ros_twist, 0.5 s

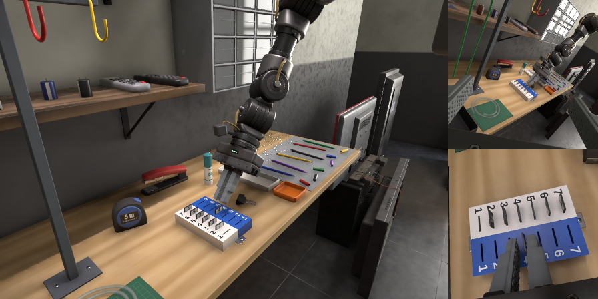R 330 -441 61, 44 44 -79, 71 -71 0, 10. L 551 111 322, -13 -99 -10, -97 10 23, 110. Camera 360 99 395, -6 -93 -37, -100 7 -1

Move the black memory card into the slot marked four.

right_twist: {linear: {x: -0.052, y: -0.050, z: 0.110}, angular: {x: -0.01, y: 0.00, z: -0.01}}
right_gripper: {position: 0.071}
left_twist: {linear: {x: 0.000, y: 0.000, z: 0.000}, angular: {x: 0.00, y: 0.00, z: 0.00}}
left_gripper: {position: 0.110}
